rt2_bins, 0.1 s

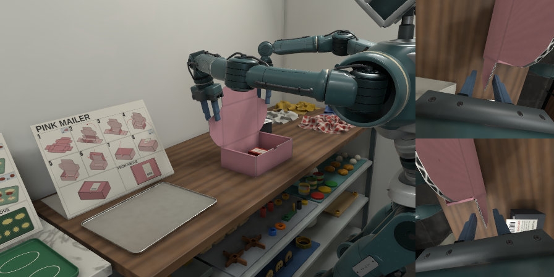R 584 -167 985, -5 17 -98, 100 -5 -6, 36. L 600 141 985, -9 -17 -98, -100 4 8, 36. Base. Camera -240 1124 1340, 63 -71 -32, -76 -65 -4

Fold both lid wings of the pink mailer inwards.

0 128 129 127 128 128 128 171 128 128 128 128 128 128 172 128 128 128
